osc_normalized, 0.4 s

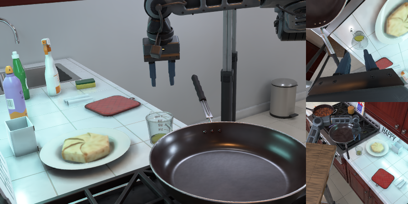R 752 -385 214, -24 -7 -97, 31 -95 0, 40. Camera 1618 -144 471, -90 -28 -34, -28 96 -6

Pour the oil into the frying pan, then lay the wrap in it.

[-0.006, -0.028, -0.113, -0.037, 0.036, 0.439, 0.14]
